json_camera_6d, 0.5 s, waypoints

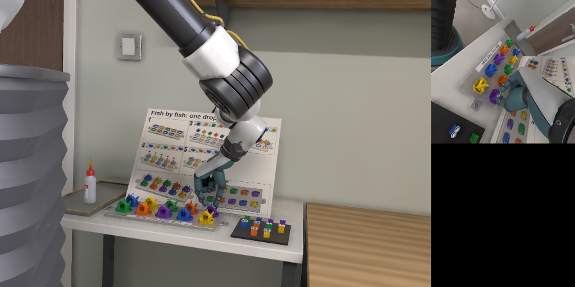R -14 153 1032, 5 96 28, -98 -1 19, 4, tips 15 33 124, 16 60 125, 6 44 71, -10 40 63, -21 40 57. Base. Camera 336, 6 -99 -13
{"arm": {"position": [-0.014, 0.153, 1.032], "rotation": [-0.186, 0.282, -0.941, -0.981, -0.006, 0.192], "gripper": 0.004, "thumb": [0.015, 0.033, 0.124], "index": [0.016, 0.060, 0.125], "middle": [0.006, 0.044, 0.071], "ring": [-0.010, 0.040, 0.063], "little": [-0.021, 0.040, 0.057]}, "base": [0.000, 0.000, 0.000]}

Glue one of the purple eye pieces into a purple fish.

{"arm": {"position": [-0.013, 0.154, 1.034], "rotation": [-0.190, 0.185, -0.964, -0.981, -0.078, 0.178], "gripper": 0.000, "thumb": [0.015, 0.036, 0.123], "index": [0.016, 0.058, 0.124], "middle": [0.006, 0.044, 0.070], "ring": [-0.010, 0.041, 0.063], "little": [-0.021, 0.039, 0.057]}, "base": [0.000, 0.000, 0.000]}
